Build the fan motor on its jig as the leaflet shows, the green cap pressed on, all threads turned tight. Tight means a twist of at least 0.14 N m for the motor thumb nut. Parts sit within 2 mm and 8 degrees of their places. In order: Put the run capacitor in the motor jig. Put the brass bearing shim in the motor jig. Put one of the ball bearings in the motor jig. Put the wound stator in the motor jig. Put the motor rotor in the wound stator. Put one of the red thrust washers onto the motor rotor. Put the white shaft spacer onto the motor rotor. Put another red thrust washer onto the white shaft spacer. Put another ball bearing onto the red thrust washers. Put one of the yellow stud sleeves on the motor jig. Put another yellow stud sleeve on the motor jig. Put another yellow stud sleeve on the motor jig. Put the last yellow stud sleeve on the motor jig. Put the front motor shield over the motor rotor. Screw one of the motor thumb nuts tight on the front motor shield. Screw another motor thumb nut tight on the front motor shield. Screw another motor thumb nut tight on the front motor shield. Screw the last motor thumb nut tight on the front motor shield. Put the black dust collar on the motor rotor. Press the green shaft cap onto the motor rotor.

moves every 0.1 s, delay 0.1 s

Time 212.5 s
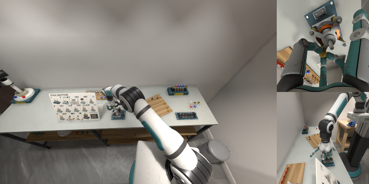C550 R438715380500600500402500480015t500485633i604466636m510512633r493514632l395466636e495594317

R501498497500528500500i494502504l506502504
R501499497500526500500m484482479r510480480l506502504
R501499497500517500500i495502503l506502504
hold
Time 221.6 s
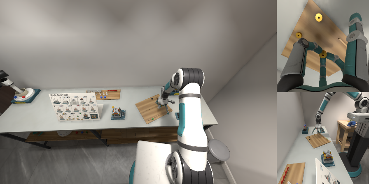C550 R558721388500600500404500473016t500484632i599468640m509513632r491513632l401468640e557575330

R450488489500481500500i497501502l503501502
R450488489499480501500i496501502l499500500
R451488489499479501500l499500499
R451489489500478501500
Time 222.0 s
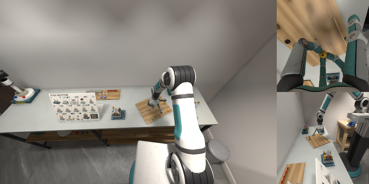C550 R536716384500600500415500447016t500484632i595469642m509513632r491513632l402468641e544570327

R450488489500478501500i497501501l499500499
R450488489500478500500
R451488489500478500500i497501502r503495496
R451488489500478501500i497501501
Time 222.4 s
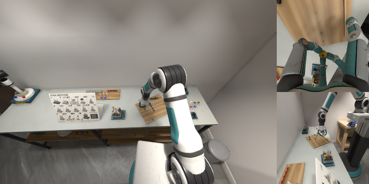C550 R514711379501600500438501422016t500484632i592470644m509513632r491513632l406470644e533566322

R451488489500478501500
R450489489500478501500
R450488489500478501500
R451488490500478500500
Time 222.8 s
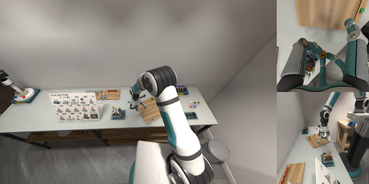C550 R492707375500600500468500405016t500484632i589471645m509513632r491513632l406470644e522565317

R451488489500479500500
R450488489500481501500
R450488489500482501500
R451489489499483500500
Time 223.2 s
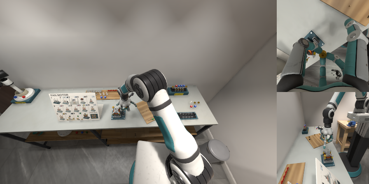C550 R467701370500600500501500400016t500484632i589471645m509513632r491513632l406470644e510566311

R451490489500484500500
R450494489500486501500
R452501489500488501500
R463514492500492501500
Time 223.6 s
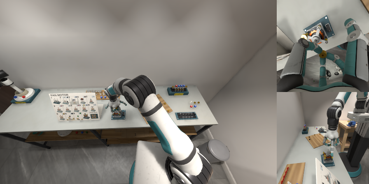C550 R445700366501600500523500403016t500484632i589471645m509513632r491513632l406470644e500572309

R476525494500495501500
R489524497
R497516498
R501506499
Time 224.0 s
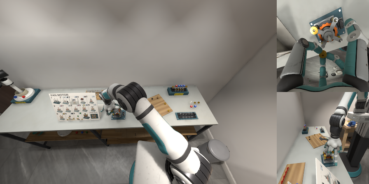C550 R439709364500600500528500404016t500484632i589471645m509513632r491513632l406469644e496579309

R502501499
hold
hold
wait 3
R501501499
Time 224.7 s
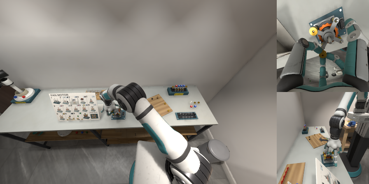C550 R439710364500600500527500404016t500484632i589471645m509513632r491513632l406469644e495581310

R501504499
R501505499
R501505499
R502505498
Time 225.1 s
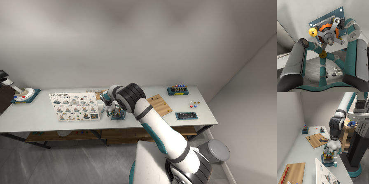C550 R439712364500600500527500404016t500484632i589471645m509513632r491513632l406469644e495582310

R502504498
R501504499
R501505499
R501503499
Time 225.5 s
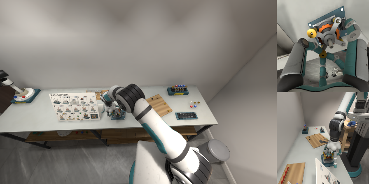C550 R439715364500600500527500404016t500484632i589471645m509513632r491513632l406469644e494584311

hold
R501499499
hold
Rt500504498m498496498r503496498l496498497
R500498499t500501499m499499499r501499499l499499499
R500497498t500499500m500501500r500501500l499500500
Rl499500500
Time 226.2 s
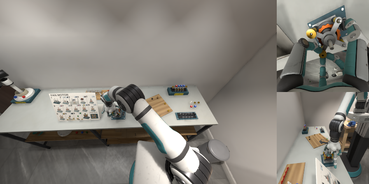C550 R439715364500600500527500404016t500484632i589471645m509513632r490513633l406469644e494584311

Rt500499499m500501499r499501499
Rm501501499
Rt500497500i504499498m502502500r498502500l496499497
Rt500497500m502502500
R500498498500498500500t500498500i505498498l494498496
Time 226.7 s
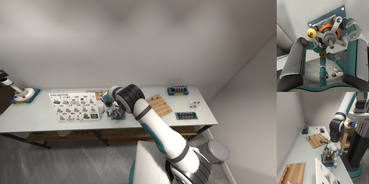C550 R439715364500600500527500404022t500481632i590471644m511515632r489515632l407470644e494584311

R496498493500488500500t500499500i511497494r499501500l488496492
R492498487500480500500i512496492l489496493
R495497483500485500500t500500501i513496491l486495490
R501497483i506498496r500501500l492497494
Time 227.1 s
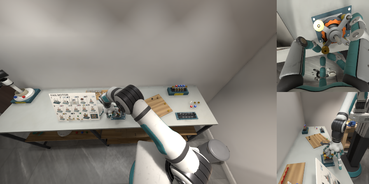C550 R436715359500600500546500411025t500479632i603467637m512516632r488516632l396466637e493583309

R505497491i507497494l494498495
R508499500500502500500i506498495l495499496
R505499506500509500500l495499496
R501499507500515500500
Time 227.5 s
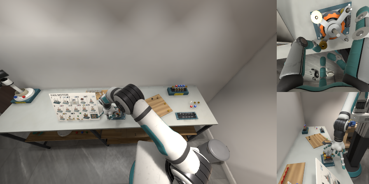C550 R438714358500600500544500410025t500480632i610464631m512516632r488517632l390464632e493581308

R503499508500517500500t500499500l498499498
R507499507500518500500
R510500504500519500500t500499500
R512500501500518499500
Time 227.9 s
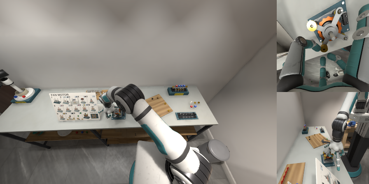C550 R438714362500600500521500402027t500476634i612464630m512516632r488517632l387463629e494582309

R510500503500511499500t500503498
R505500505500503500500t500504498
R493500502500490500500
R484500495500479500500t500501500
